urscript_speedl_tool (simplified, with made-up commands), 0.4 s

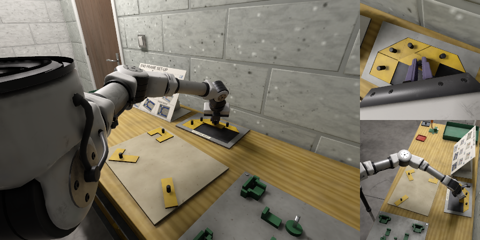R 162 432 815, 9 86 51, 99 0 -17, 12. Base. Camera 472, -1 46 89, 100 3 0

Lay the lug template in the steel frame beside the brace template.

speedl(in_tool([-0.003, 0.000, 0.005, 0.00, 0.00, 0.00]), a=5)
rq_move(255)
set_base([0.000, 0.000, 0.000])
